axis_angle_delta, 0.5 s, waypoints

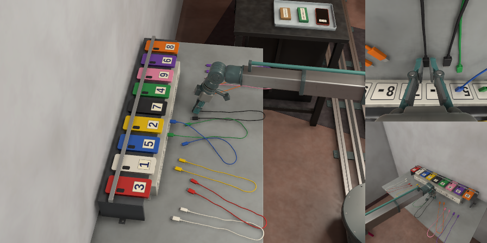R 993 -99 19, 34 3 -94, -9 100 0, 12. Base. Camera 903 1226 1434, 8 -66 -75, -99 -11 0

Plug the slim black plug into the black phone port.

position: 1.5 1.8 8.6; rotation: 0.00 -0.01 -1.00 2.4; gripper: 0.0
base: 0.0 0.0 0.0
